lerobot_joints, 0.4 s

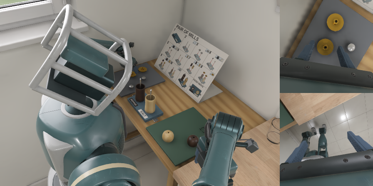R joints -15 130 36 122 -49 82 -133, 333 -250 325, 0 0 -100, 0 -100 0, 110. L joints 87 95 -110 85 -99 45 25, 387 656 58, 37 21 -91, 49 -87 -1, 63. Torso joints 449. Base. Camera 15 -558 977, 25 71 -66, 95 -32 2
{"right_j1.pos": -14.7, "right_j2.pos": 130.2, "right_j3.pos": 35.6, "right_j4.pos": 122.2, "right_j5.pos": -49.2, "right_j6.pos": 81.8, "right_j7.pos": -132.9, "right_grip.pos": 100, "left_j1.pos": 87.5, "left_j2.pos": 95.0, "left_j3.pos": -109.6, "left_j4.pos": 84.6, "left_j5.pos": -98.9, "left_j6.pos": 44.8, "left_j7.pos": 24.7, "left_grip.pos": 57, "t1.pos": 449.4, "forward.pos": 0.0, "left.pos": 0.0, "turn_left.pos": 0.0}

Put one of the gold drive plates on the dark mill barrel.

{"right_j1.pos": -14.7, "right_j2.pos": 130.1, "right_j3.pos": 35.6, "right_j4.pos": 122.2, "right_j5.pos": -49.2, "right_j6.pos": 81.8, "right_j7.pos": -132.9, "right_grip.pos": 100, "left_j1.pos": 85.3, "left_j2.pos": 93.0, "left_j3.pos": -111.5, "left_j4.pos": 82.6, "left_j5.pos": -97.8, "left_j6.pos": 41.2, "left_j7.pos": 25.7, "left_grip.pos": 27, "t1.pos": 449.4, "forward.pos": 0.0, "left.pos": 0.1, "turn_left.pos": 0.0}
